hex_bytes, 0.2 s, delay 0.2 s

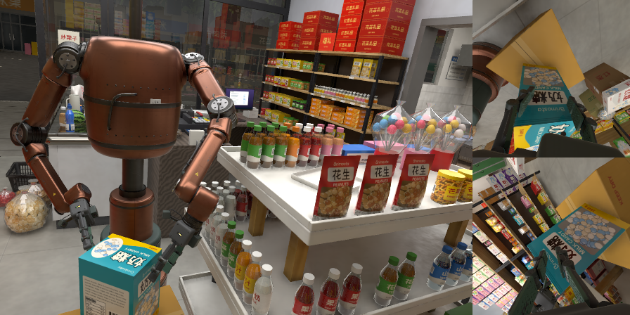R -433 671 947, 50 31 -81, 13 89 43, 23. L -162 666 850, -43 88 -18, -29 -32 -90, 80. Camera 1585, 3 30 95, 99 -12 0

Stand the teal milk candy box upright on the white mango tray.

7FC804808800800800FF37F78057FE8008008006B8
